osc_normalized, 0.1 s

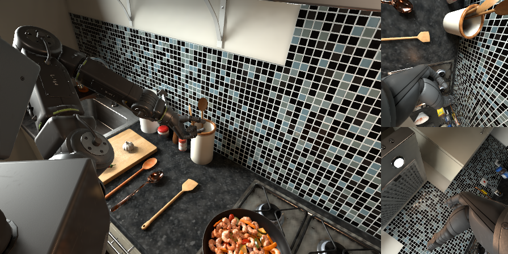R 555 -113 505, 11 98 15, 99 -12 4, 81, tips 13 -10 103, 18 89 104, 3 90 105, -11 90 102, -24 88 86. L 351 469 357, 100 -8 3, -3 -5 100, 10, tips 13 -23 104, 13 -55 105, 5 -37 62, -8 -33 55, -18 -33 50. Camera 255 -126 785, 8 81 -59, 100 -8 2

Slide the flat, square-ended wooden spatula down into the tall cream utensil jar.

[0.002, -0.003, -0.001, 0.000, 0.000, 0.000, -1.00, 0.000, 0.000, 0.000, 0.000, 0.000, 0.000, 0.000, 0.000, 0.000, 0.000, 0.000, 0.000, 0.000, 0.000, 0.000, -0.063, -0.041, -0.105, -0.145, 0.048, 0.022, 0.65, 0.000, 0.000, 0.000, 0.000, 0.000, 0.000, 0.000, 0.000, 0.000, 0.000, 0.000, 0.000, 0.000, 0.000, 0.000]
